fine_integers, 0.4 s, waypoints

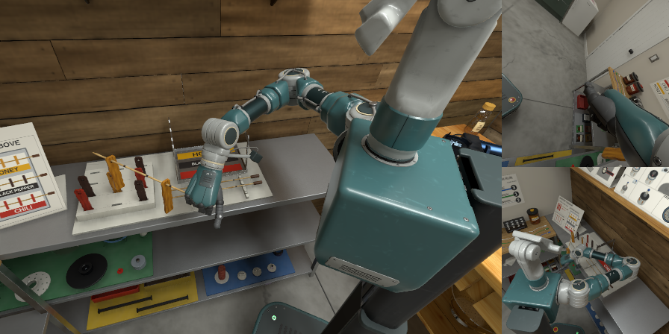R 384 -13 183, 14 4 -99, -21 98 1, 0, tips 54 100 78, 23 47 56, 5 45 53, -12 42 47, -29 43 48. Base. Camera 146 370 760, 23 -71 -67, -93 -37 7
38407,-1263,18349,-3112,29769,387,0,5353,10049,7755,2254,4668,5642,512,4461,5342,-1200,4191,4682,-2891,4345,4838,0,0,0

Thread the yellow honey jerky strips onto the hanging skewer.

35350,-12958,17971,-6762,29403,-601,0,5356,10052,7752,2273,4859,5524,507,4658,5288,-1211,4311,4593,-2908,4439,4797,6,3,-1
